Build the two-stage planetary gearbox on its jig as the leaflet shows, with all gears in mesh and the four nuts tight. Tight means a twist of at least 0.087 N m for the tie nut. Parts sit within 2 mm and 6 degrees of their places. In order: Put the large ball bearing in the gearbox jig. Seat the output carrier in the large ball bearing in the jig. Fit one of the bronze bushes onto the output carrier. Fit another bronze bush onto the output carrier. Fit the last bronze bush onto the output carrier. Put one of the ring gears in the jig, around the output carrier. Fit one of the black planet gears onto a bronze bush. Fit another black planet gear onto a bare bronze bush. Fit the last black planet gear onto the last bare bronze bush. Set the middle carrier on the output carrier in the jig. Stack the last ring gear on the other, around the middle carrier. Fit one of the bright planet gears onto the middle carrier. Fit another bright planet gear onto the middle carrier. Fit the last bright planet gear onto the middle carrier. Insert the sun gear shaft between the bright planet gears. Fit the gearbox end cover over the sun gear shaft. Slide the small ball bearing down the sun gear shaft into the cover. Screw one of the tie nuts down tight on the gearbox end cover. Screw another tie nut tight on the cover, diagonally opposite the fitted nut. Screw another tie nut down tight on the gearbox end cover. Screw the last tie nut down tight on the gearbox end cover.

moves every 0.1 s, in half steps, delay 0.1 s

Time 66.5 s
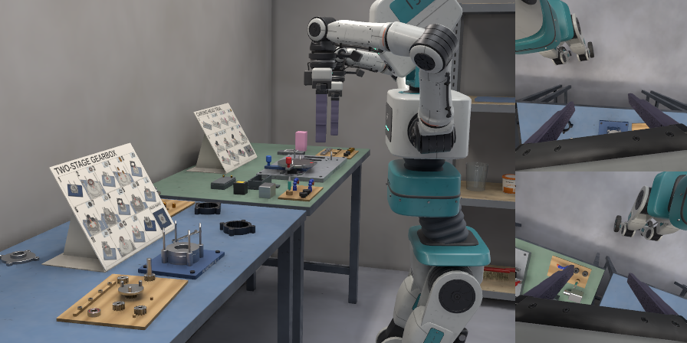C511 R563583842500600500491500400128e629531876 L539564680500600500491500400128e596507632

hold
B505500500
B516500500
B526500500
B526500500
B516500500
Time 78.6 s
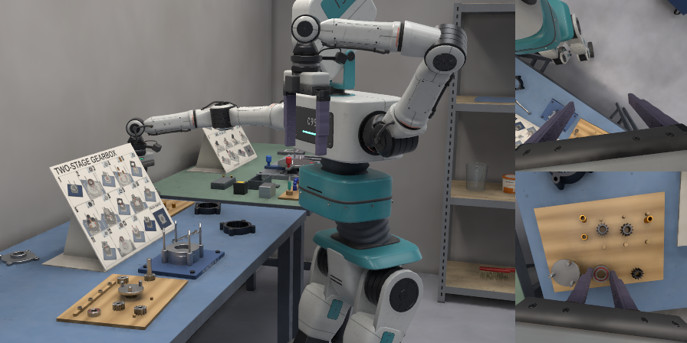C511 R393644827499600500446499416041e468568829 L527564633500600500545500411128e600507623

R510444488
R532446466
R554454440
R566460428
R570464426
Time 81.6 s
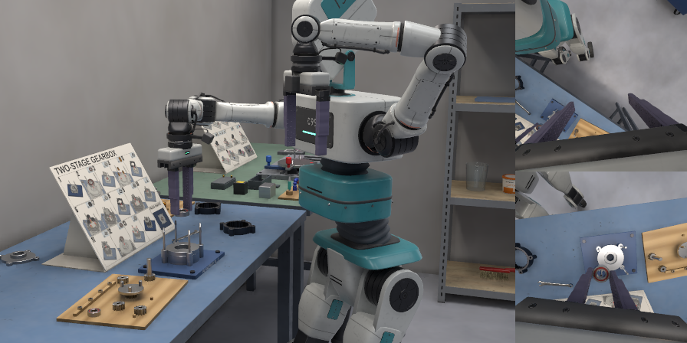C511 R449617688500600500446500416041e456556763 L527564633500600500545500411128e600507623

R503578478
R499564494
R498540499
R499516502
hold
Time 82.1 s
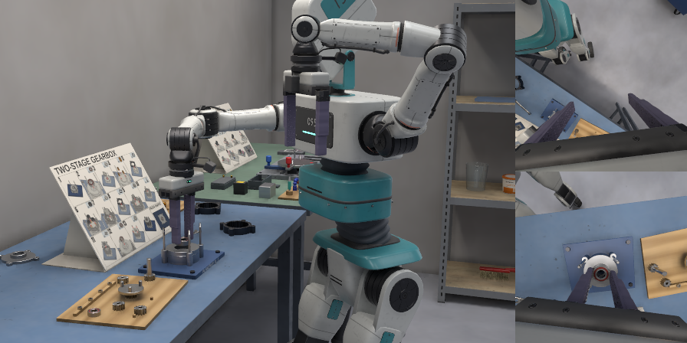C511 R450634681499600499446499416041e458565756 L527564633500600500545500411128e600507623

R499500502
hold
hold
hold
R500500500488500507500
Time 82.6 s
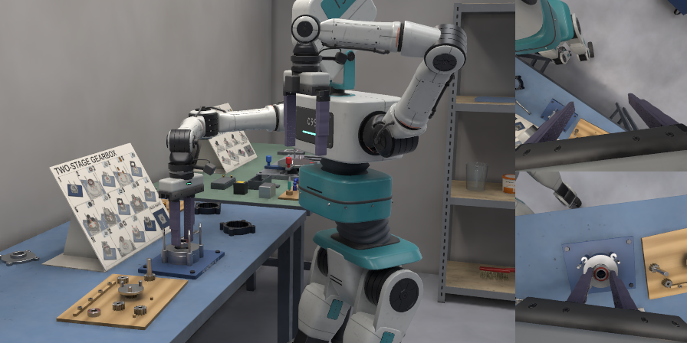C511 R450634681499600499446499416041e458565756 L527564633500600500545500411128e600507623

R500500500477500513500
R499504502477500513500
R501506503485500509500e490498537
R500506500492500504500
R500504500
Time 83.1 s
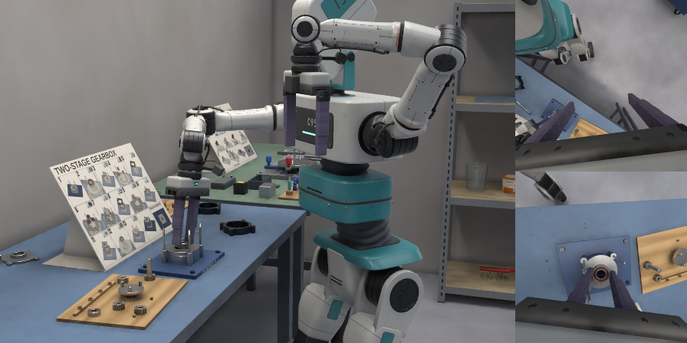C511 R450635681489598484447480417041e455565767 L527564633500600500545500411128e600507623

R502504501
R503504502
R503504502505500496500
R501504503509500494500
R499504502515500491500
R500504500519500489500
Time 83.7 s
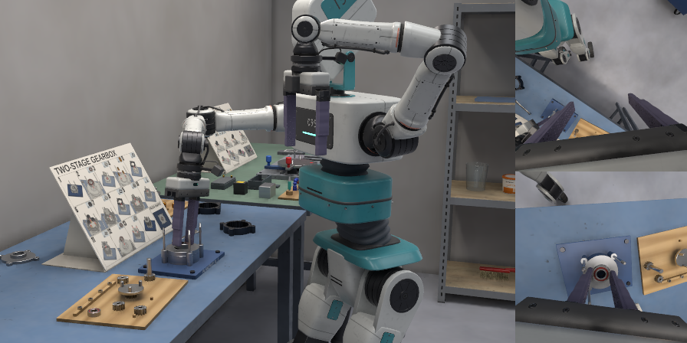C511 R450636681492599488446486417041e455565763 L527564633500600500545500411128e600507623

R501502498517500489500
R501502498512500493500
R501500498507500497500
hold
hold
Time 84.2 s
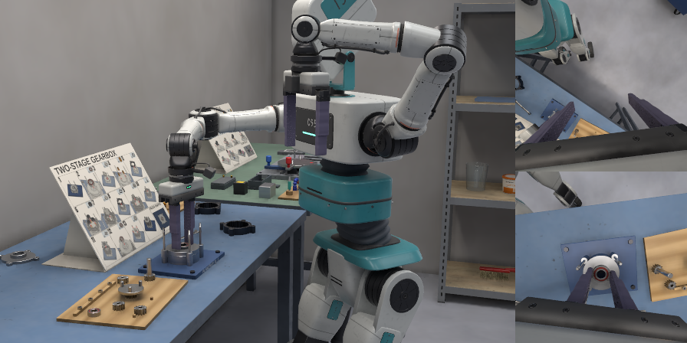C511 R450636681500600500446500416041e458565756 L527564633500600500545500411128e600507623

R500502500
R500504500500500500510
R500504500500500500508
hold
hold
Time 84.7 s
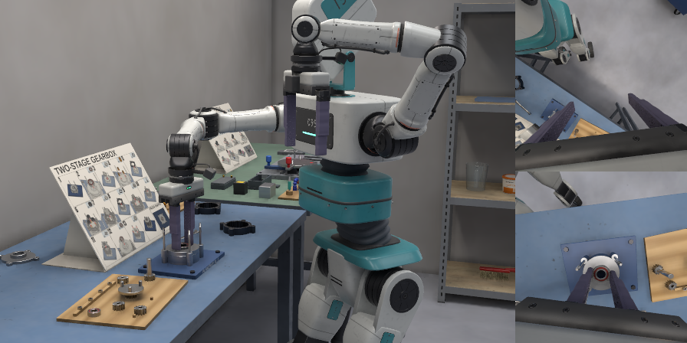C511 R450637681499600500446500416041e458565756 L527564633500600500545500411128e600507623

hold
hold
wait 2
R498490499
R498472499
R500442500
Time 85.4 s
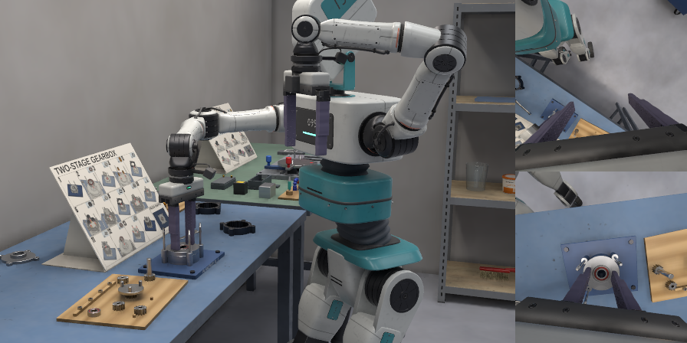C511 R450635681500600500446500416049e458564756 L527564633500600500545500411128e600507623

R501420503500500500525
R497406512
R491404528
R485416552
R478436574
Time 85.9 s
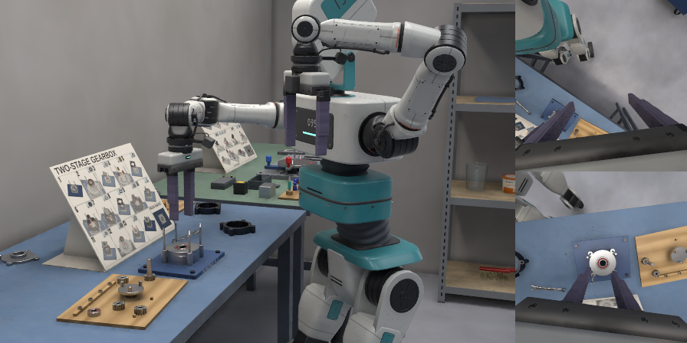C511 R448612686499600499446499416061e456552762 L527564633500600500545500411128e600507623

R472458590501502498500
R471474596
R470484600501502498500
R469486602
R469486602
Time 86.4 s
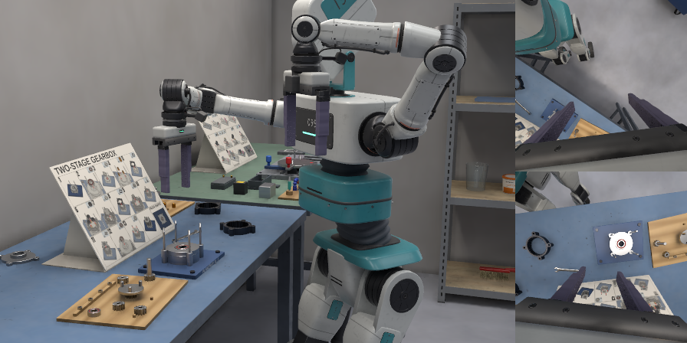C511 R441603711500600499445499417074e454551787 L527564633500600500545500411128e600507623

R470486600502502501500
R469486599
R467488601501502498500e518500579
R469488602501502498500e523496577
R469488602
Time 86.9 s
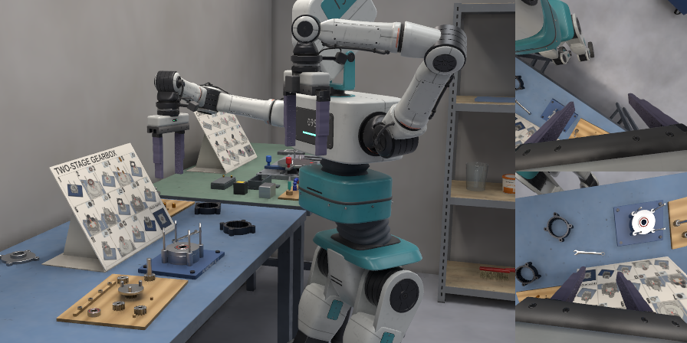C511 R434599736499600499444499417074e457551806 L527564633500600500545500411128e600507623

R470486600503502499500
R470484600
R469486602500502500500
R467488601500502500500
R469488599
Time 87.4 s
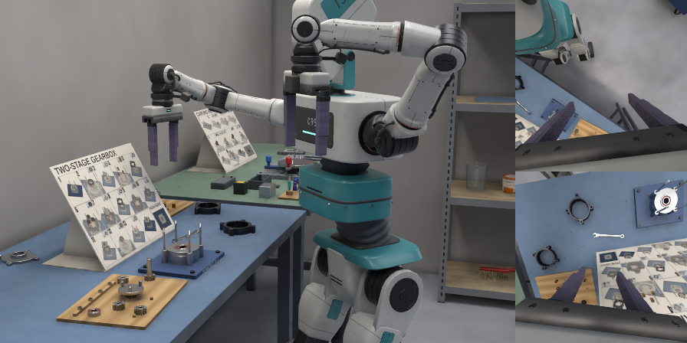C511 R426596764500600499443499418074e466553824 L527564633500600500545500411128e600507623

R469486599502502501500
R469486602
R469486602503502499500
R469486602
R469486599502502501500
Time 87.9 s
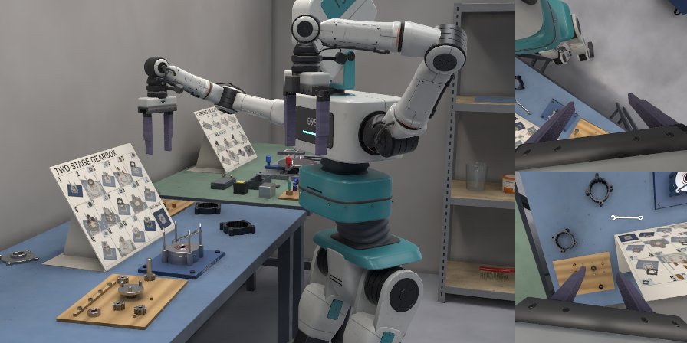C511 R417592795500600499441500419074e474554835 L527564633500600500545500411128e600507623

R469486599
R470490600502502501500e511490509
R469496599502502501500
R467506598502502501500
R469528595502502501500
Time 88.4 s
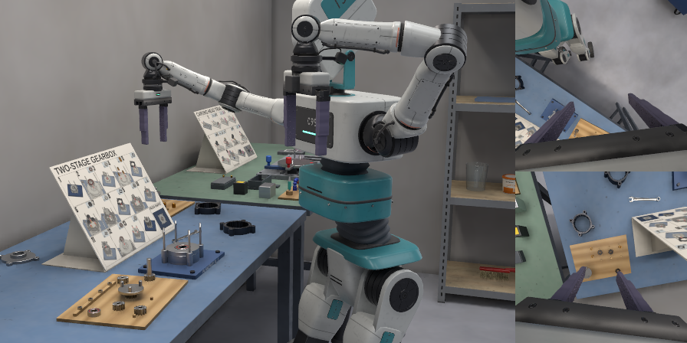C511 R409589820500600499440499420074e476553837 L527564633500600500545500411128e600507623

R471550584502502501500
R477574564
R484592542
R489602524
R493604510
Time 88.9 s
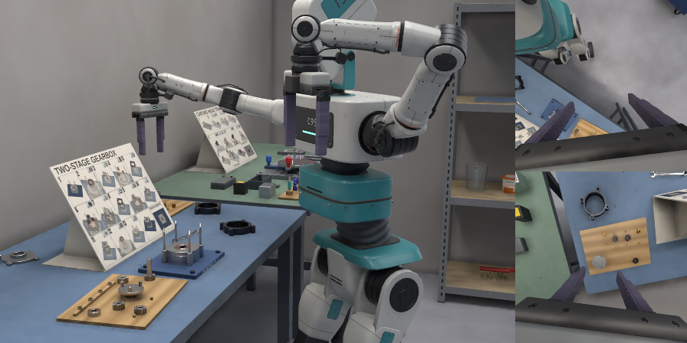C511 R403608841500600499439500421074e476558838 L527564633500600500545500411128e600507623

R497598501
R500586500
R500562500
R500538500
R500518500
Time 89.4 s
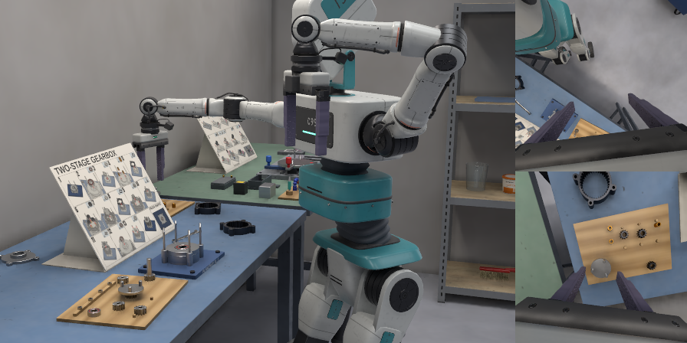C511 R403629842500600500439500421074e478562840 L527564633500600500545500411128e600507623

hold
hold
hold
hold
R498508499
R498520499
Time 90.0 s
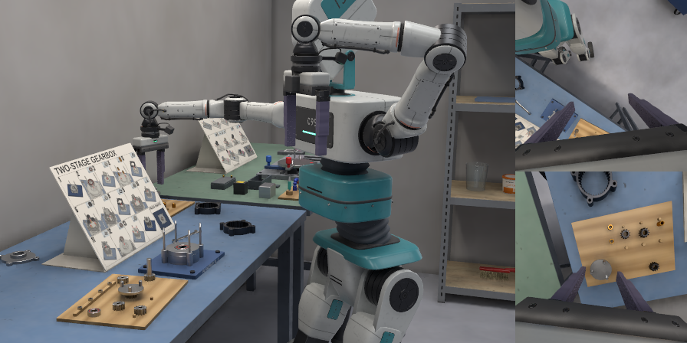C511 R403632842500600500439499421074e478563840 L527564633500600500545500411128e600507623

R500530500
R500534500
R500526500
R501516498
hold
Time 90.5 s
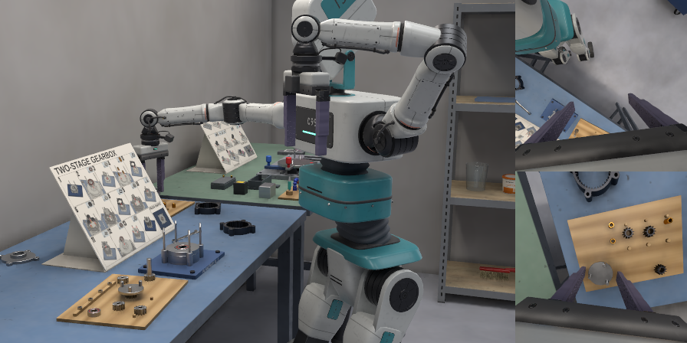C511 R403639842500600499439499421074e478565840 L527564633500600500545500411128e600507623

R500502500
hold
R500500500500502500460
R500500500500502500460
R500500500500500500460
hold
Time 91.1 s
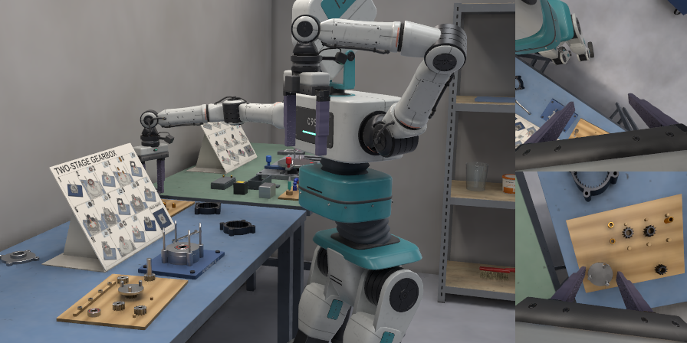C511 R403640842500600500438499421074e478565840 L527564633500600500545500411128e600507623

R498500499500500500460
R498500499500500500490
R498500499500500500490
R498500499500500500490
hold
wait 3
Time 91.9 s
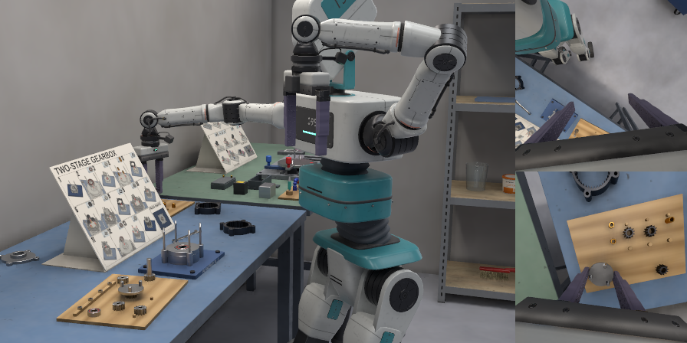C511 R403640842500600500439500421057e478565839 L527564633500600500545500411128e600507623

R498490499
R498480499
R501472498
R501466498
R500464500
R500460500
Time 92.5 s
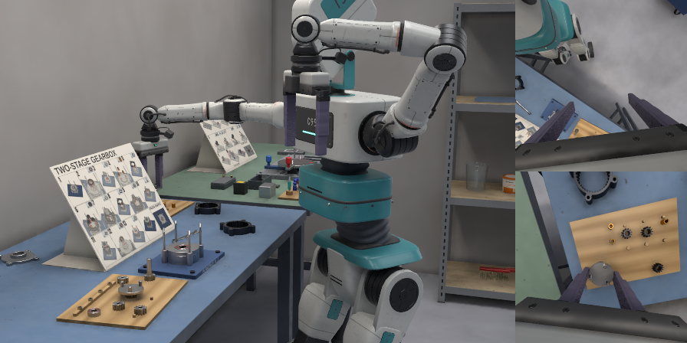C511 R403633842500600500439500421057e478563840 L527564633500600500545500411128e600507623

R500442500
R503420499
R503404492
R505398484e494470491
R512402467
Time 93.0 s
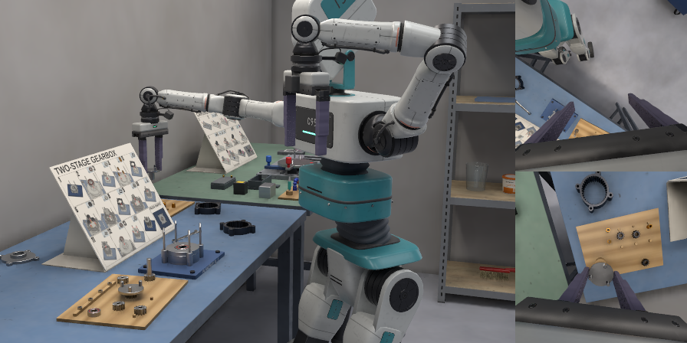C511 R403613841500600499438499421057e477558839 L527564633500600500545500411128e600506623

R517412449
R523432429500498500500
R525452414
R529476404
R531492398
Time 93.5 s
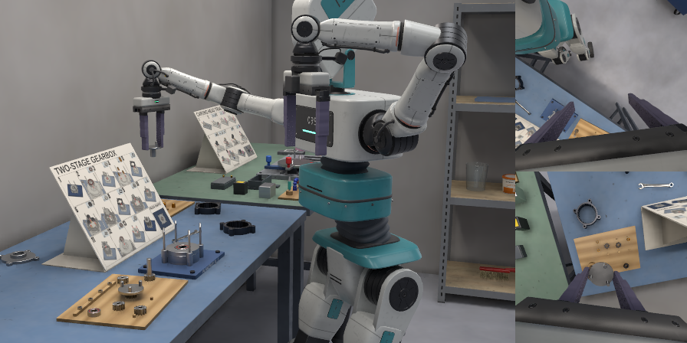C511 R408594823499600500439500421057e477555838 L527564633500600500545500411128e600506623

R532502397
R532508397
R532510397e487494484
R532510397
R531508394
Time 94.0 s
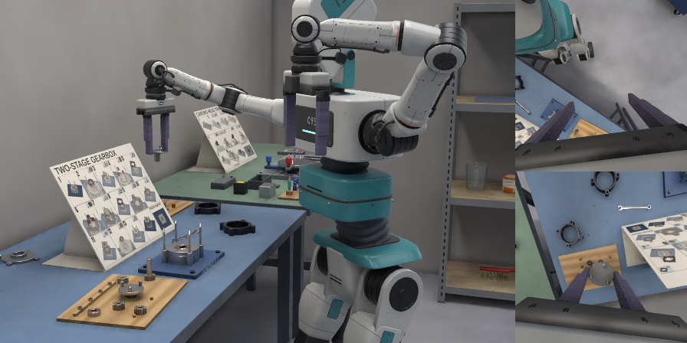C511 R416595798499600500439500421057e475555836 L527564633500600500545500411128e600506623

R531510394
R532510397
R533508399500498500500
R531508398
R531508398e468488443
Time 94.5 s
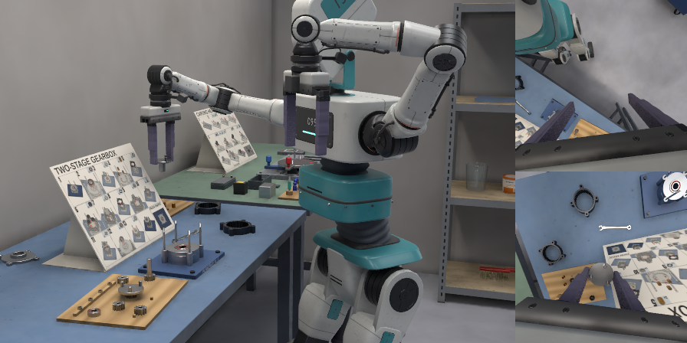C511 R425598766499600501440500420057e465554823 L527564633500600500545500411128e600507623

R531508398e470486440
R531506398e472488436
R531508398
R531508398
R531508398
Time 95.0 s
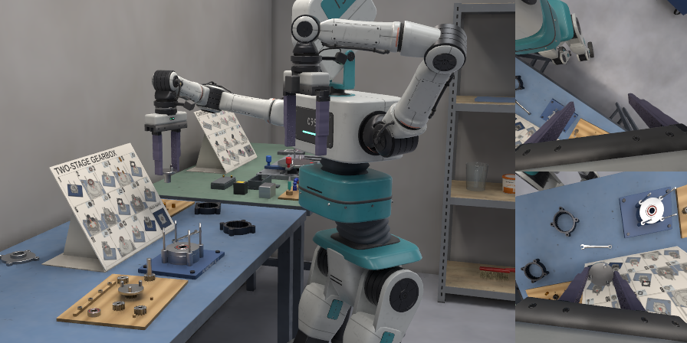C511 R433600738499600501440500420057e457551804 L527564633500600500545500411128e600507623

R531506398
R531506398498498499500
R531508398
R531508398
R533508399
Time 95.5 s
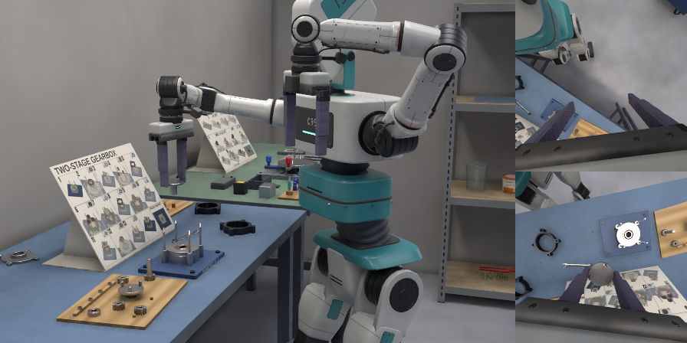C511 R440602713500600500440501420057e454550785 L527564633500600500545500411128e600507623

R531512401
R529520404
R525542418
R518568436
R510582463
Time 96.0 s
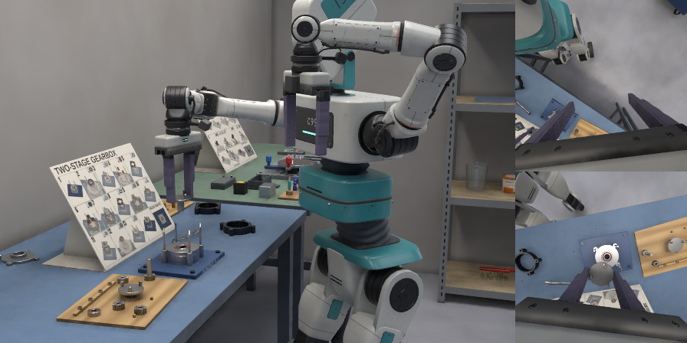C511 R448609686500600501440501420057e457552760 L527564633500600500545500411128e600507623

R502582487
R500564500
R499538502
R499516502
hold
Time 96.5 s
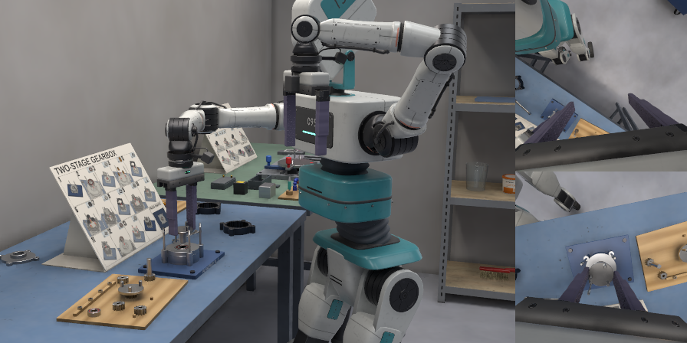C511 R450627681500600500440500420057e458561756 L527564633500600500545500411128e600507623

hold
hold
R500502500500498500500
R500506500
R500508500
R500508500
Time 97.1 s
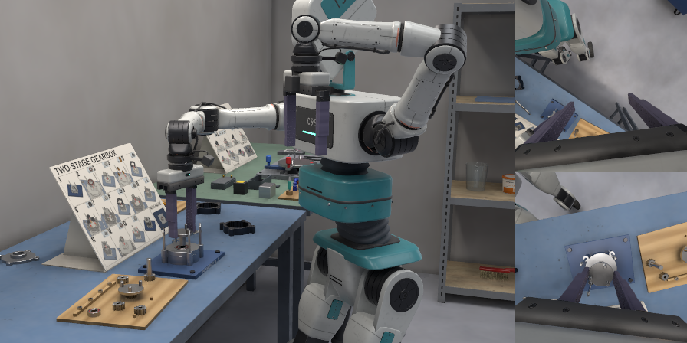C511 R449628681500600500441500419057e458562756 L527564633500600500545500411128e600507623

R501506498
R500506500
hold
hold
hold
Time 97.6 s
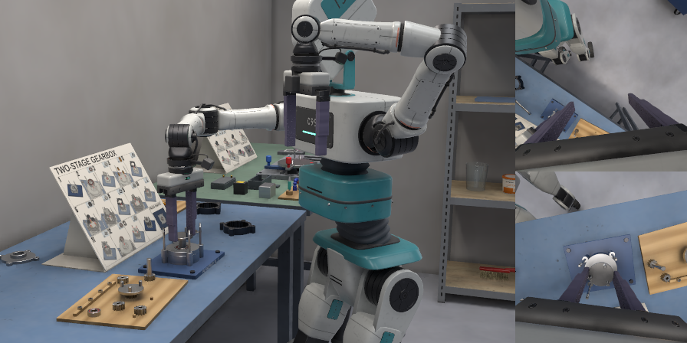C511 R449630681500600500441500419057e458563756 L527564633500600500545500411128e600507623

R502506501
R502514501
R500522500
R498526499
R501520498
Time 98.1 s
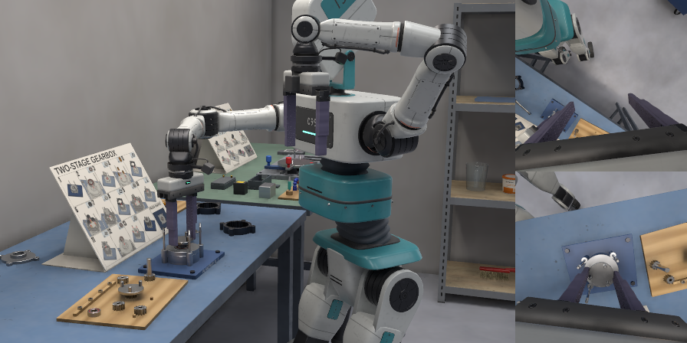C511 R449635681500600500441500419057e458565756 L527564633500600500545500411128e600507623

R500512500500500500510
R500504500500500500508
hold
hold
hold
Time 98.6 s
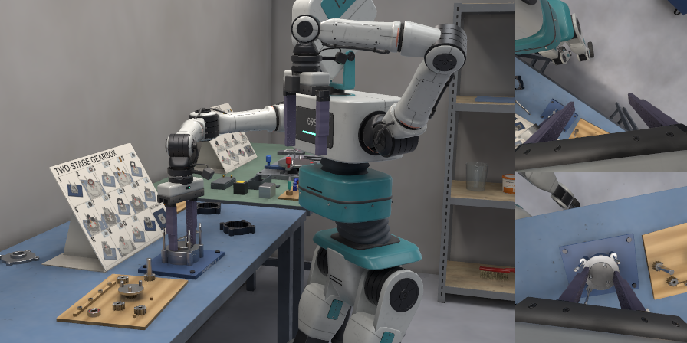C511 R449637681500600500441500419067e458566756 L527564633500600500545500411128e600507623

hold
hold
hold
R500488500
R500472500
R501446503
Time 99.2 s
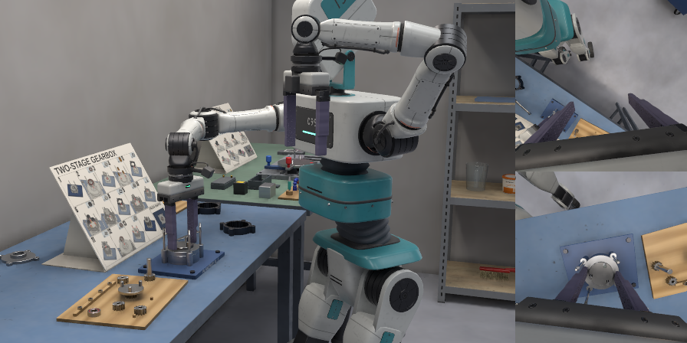C511 R450634681500600500441500419065e458564756 L527564633500600500545500411128e600507623

R499428509
R495424533500504500500
R489434560500508500463e484460561
R486460584500512500500
R484486597501514498500
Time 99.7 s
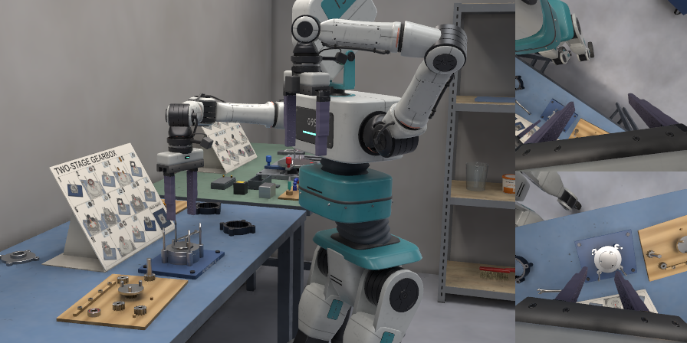C511 R448617693499600499437499423065e455555768 L527564633500600500545500411128e600507623

R482500603501514498500
R482504603501514498500
R482506603503514499500
R482504603503514499500
R481504602501514498500
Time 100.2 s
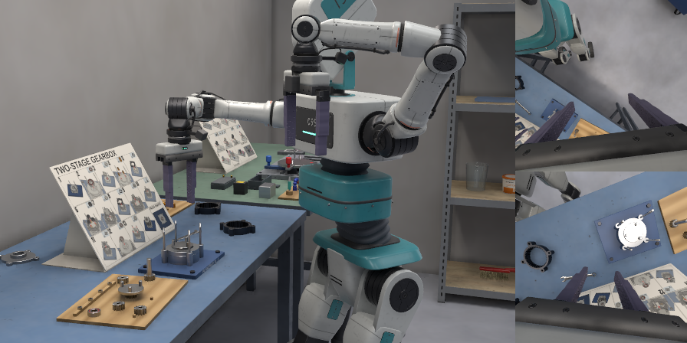C511 R444617719499600499428499431052e454556791 L527564633500600500545500411128e600507623

R481504602501514498500
R484504602503514499500
R484502602503514499500
R482502603500514500500
R482504603500514500500e546498583
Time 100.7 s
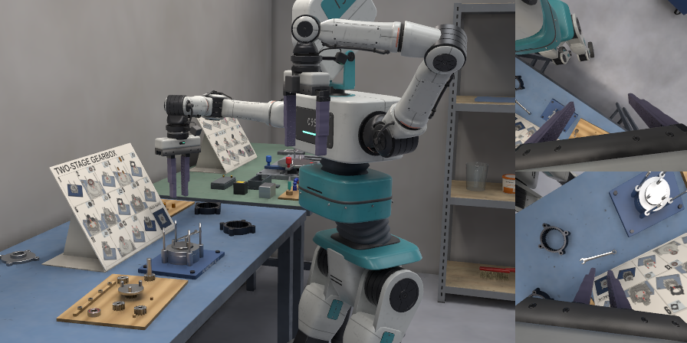C511 R439618747499600500419499441028e461558816 L527564633500600500545500411128e600507623

R482504601501514498500e547500574
R480502599501514498500
R477508600503516499500
R470512597502518501500
R456520589500518500500
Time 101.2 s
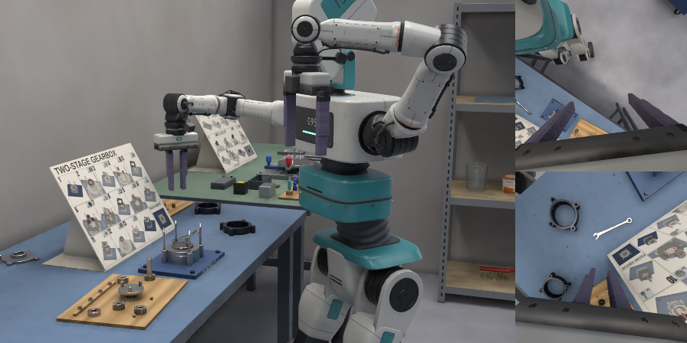C511 R433620778500600499411499455028e477560839 L527564633500600500545500411128e600507623

R442530574500516500500
R428542551503514499500
R422550528502514501500
R426554514502512501500
R440556508502510501500
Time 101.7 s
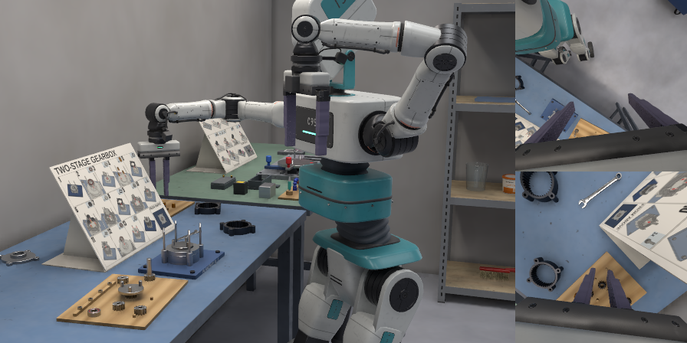C511 R416630791500600499406500467028e476562838 L527564633500600500545500411128e600507623

R466546501
R488532497501502503500
R498516496
hold
hold
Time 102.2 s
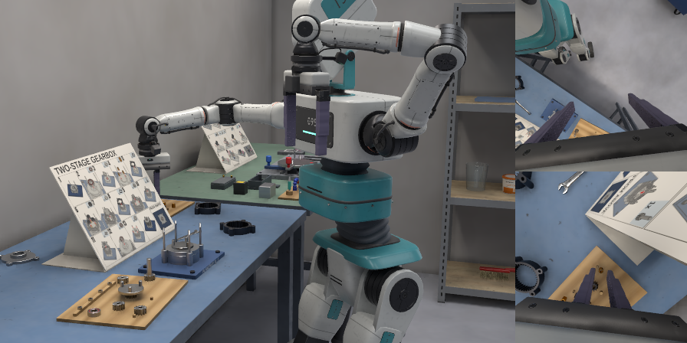C511 R410639791500600500404500470028e472565833 L527564633500600500545500411128e600507623

R500506500
R500514500
R500522500
R498524499e498496499
R498518499e498496496
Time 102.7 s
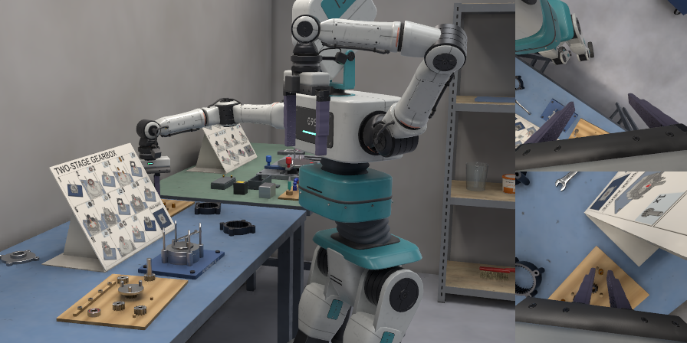C511 R410643791500600500405500470028e471565833 L527564633500600500545500411128e600507623

R500510500
hold
R500502500
R498500499500500500472
hold
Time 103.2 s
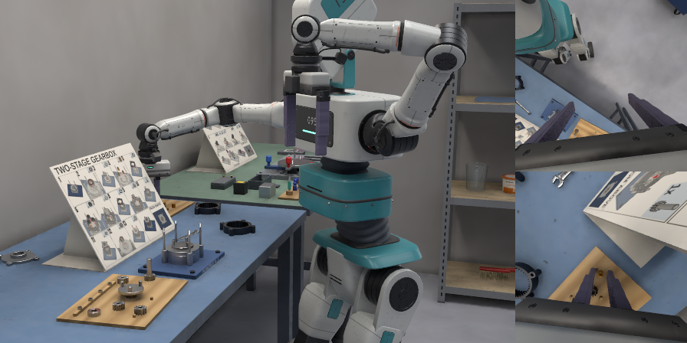C511 R410645791500600500404500470028e471565833 L527564633500600500545500411128e600506623

hold
hold
hold
hold
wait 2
R502490501
